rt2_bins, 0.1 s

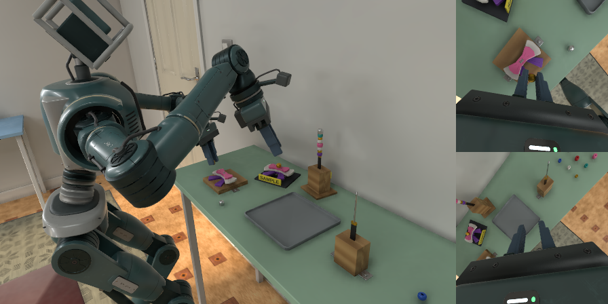R 417 -404 1057, 38 -18 -91, -42 -91 0, 28. L 369 -24 881, 18 -21 -96, -77 -64 0, 16. Base. Camera 110 -996 1337, 28 87 -39, 94 -34 -8

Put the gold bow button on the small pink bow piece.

0 128 128 128 128 128 128 191 136 128 123 127 127 142 255 128 128 128
